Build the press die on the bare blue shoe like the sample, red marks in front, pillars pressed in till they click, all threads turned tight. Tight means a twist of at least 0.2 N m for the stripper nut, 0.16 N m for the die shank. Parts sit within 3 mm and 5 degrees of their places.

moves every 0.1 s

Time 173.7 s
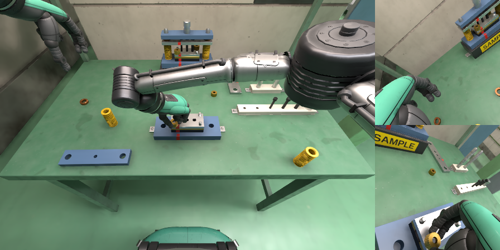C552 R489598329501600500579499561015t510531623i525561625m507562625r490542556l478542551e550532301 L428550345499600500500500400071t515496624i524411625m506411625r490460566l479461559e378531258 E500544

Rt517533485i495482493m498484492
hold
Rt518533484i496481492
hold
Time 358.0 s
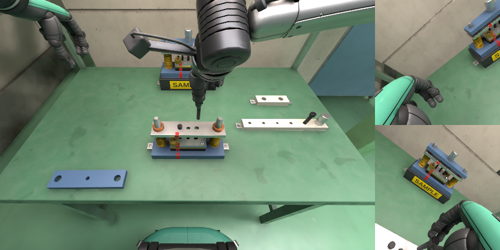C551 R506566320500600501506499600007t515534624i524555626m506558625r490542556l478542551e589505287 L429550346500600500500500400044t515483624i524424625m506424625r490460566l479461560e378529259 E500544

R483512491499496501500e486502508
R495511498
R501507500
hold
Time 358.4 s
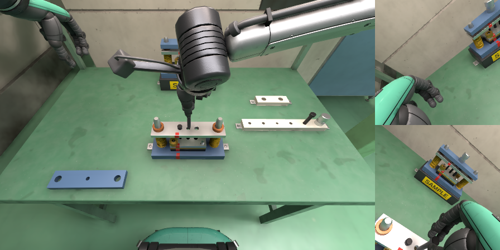C551 R500571317500600500501500600007t515534624i524555626m506558625r490543556l478542551e585506289 L429550346500600500500500400044t515483624i524424625m506424625r490460566l479461560e378529259 E500544

hold
hold
R500500500501500500500
R500501500502500500500
R499502500503500501500
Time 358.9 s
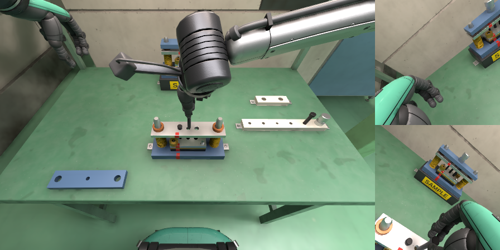C551 R500572317500600501501499600007t515534624i524555626m506558625r490543556l478542551e585506289 L429550346500600500500500400044t515483624i524424625m506424625r490460566l479461560e378529259 E500544

R499502500503500501500
R499502500503500501500
R499503499503500500500
R500504499
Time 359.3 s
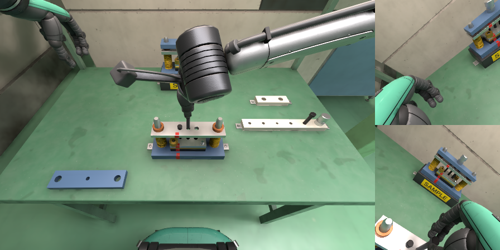C551 R500573317499600506501494600007t515534624i524555626m506558625r490543556l478542551e584507290 L429550346500600500500500400044t515483624i524424625m506424625r490460566l479461560e378529259 E500544

R500505500
R500505500
R500505500
R500505500
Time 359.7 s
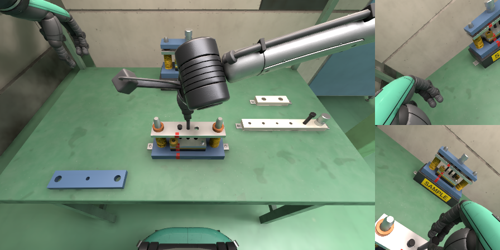C551 R500575317499600506501494600007t515534624i524555626m506558625r490543556l478542551e584508290 L429550346500600500500500400044t515483624i524424625m506424625r490460566l479461560e378529259 E500544

R500506500
R500505500
R500505500
R500505500
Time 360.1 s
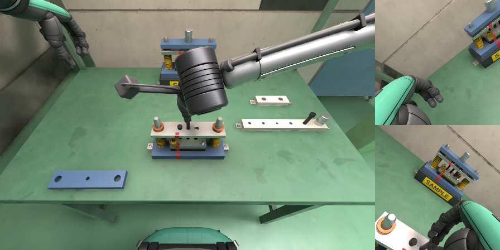C551 R500578317499600506501494600007t515534624i524555626m506558625r490543556l478542551e584509291 L429550346500600500500500400044t515483624i524424625m506424625r490460566l479461560e378529259 E500544

R500505499
R500505499
R500506500
R500506500t500510497i499493497m500493497
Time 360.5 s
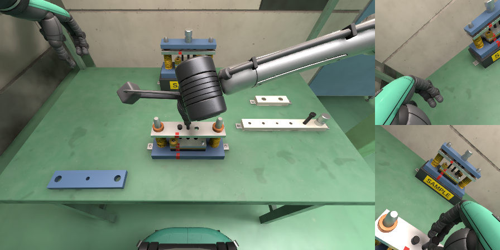C551 R500580317499600506501494600007t515534624i524555626m506558626r490543556l478542551e583510291 L429550346500600500500500400044t515483624i524424625m506424625r490460566l479461560e378529259 E500544

R500505500
R500505500
R500505500
R500505500
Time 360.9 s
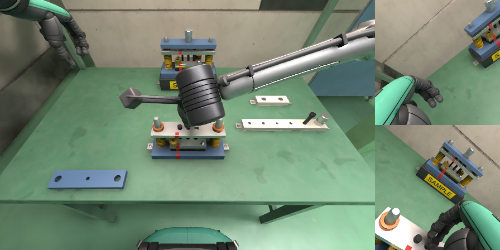C551 R500582317499600506501494600007t514534624i524553625m506558625r490543556l478542551e583511292 L429550346500600500500500400044t515483624i524424625m506424625r490460566l479461560e378529259 E500544

R500505500
R500505500
R500505500e499501501
R500505500e499500501
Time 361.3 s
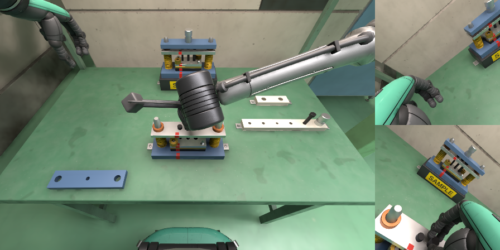C551 R500585317499600506501494600007t514534624i524553625m506558625r490543556l478542551e582512293 L429550346500600500500500400044t515483624i524424625m506424625r490460566l479461560e378529259 E500544

R500505500e499501501
R501505500e499502502
Re500501500
hold
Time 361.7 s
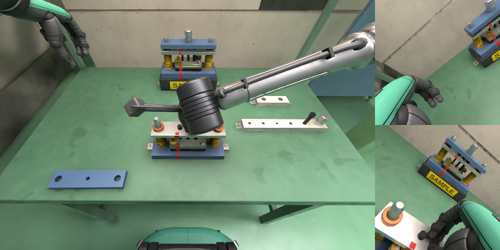C551 R500587317499600506501494600007t514534624i524553625m506558625r490543556l478542551e582513293 L429551346500600500500500400044t515483624i524424625m506424625r490460566l479461560e378529259 E500544

hold
Rt502511497i498496498
hold
Rt501506498i499498499m500497498
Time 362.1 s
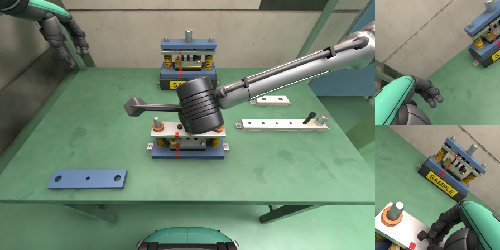C551 R500587317499600506501494600007t515534624i524554625m506557625r490543556l478542551e582513293 L429550346500600500500500400044t515483624i524424625m506424625r490460566l479461560e378529259 E500544

R500499500t499500500i501499500m500501500
R500498500t499499500i501500500
Rt500499500i500501500m500502500
R500492500t500498500i500502500m500502500
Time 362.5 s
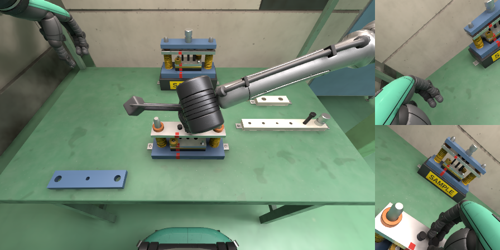C551 R500586317499600506501494600010t514532624i525554625m506559626r490543556l478542551e582513293 L429550346500600500500500400044t515483624i524424625m506424625r490460566l479461560e378529259 E500544

R500482500t500498500i500503500m500503500
R507476505500497500500t500492500i500512500m500508500r500499502l500499503
R520477514500492500500t501491500i500514500m500509500r500498506
R534485525499488499500t501495500i499511500m500507500l501498506e543498474
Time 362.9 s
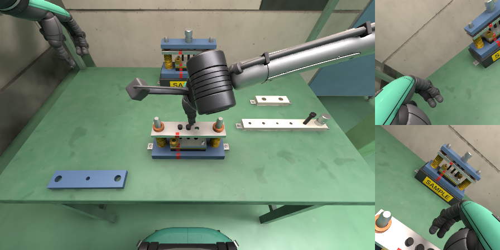C551 R502579319499600506497494600022t514527624i525562625m506565625r490542557l478541552e589510288 L429550346500600500500500400044t515483624i524424625m506424625r490460566l479461560e378529259 E500544

R543495532499487499500l500499503
R548501536500486499500r500500502l500500503
R549504537500486499500r500500502l500500502
R549504534499486499500r500500502
